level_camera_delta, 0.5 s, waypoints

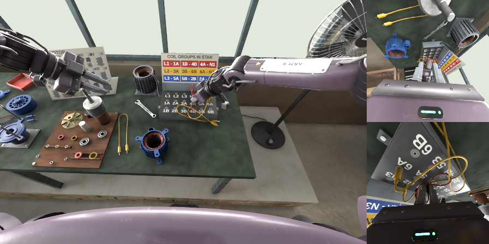R 54 518 502, -44 82 37, -63 0 -77, 7. L -268 350 394, 62 74 26, -7 -28 96, 24. Base. Head 2 55. Camera 589, 0 82 58, 100 0 0

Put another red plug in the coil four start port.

R499500501500500502493 L501500502500500500500 B500500500 E500500
